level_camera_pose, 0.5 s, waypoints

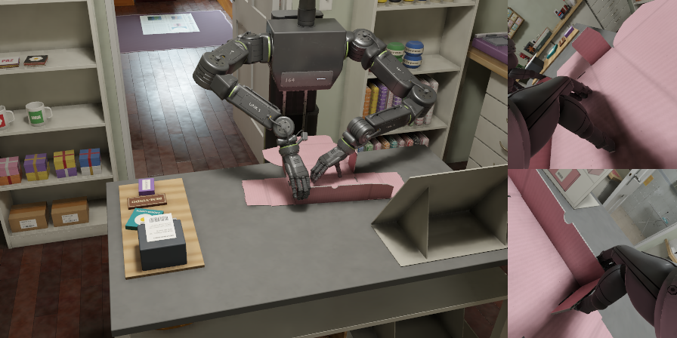R 154 922 1389, -2 100 5, 46 5 -89, 63, tips 13 1 104, 18 77 105, 4 77 105, -10 78 102, -24 78 91. L 261 961 1530, -2 100 -1, 98 2 22, 81, tips 13 11 103, 18 -89 104, 3 -89 105, -10 -90 102, -23 -88 86. Base. Camera 975, 1 52 85, 100 -1 0
R538730597498600505546505411063t500500500i500500500m500500500r500500500l500500500 L565740632498600499598502522081t500500500i500500500m500500500r500500500l500500500 B500500500

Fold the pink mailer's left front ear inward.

R542729598500600500543500410037t500508500i500491500m500483500r500484500l500483501 L565742632501600500598500522081m499497501l500500501
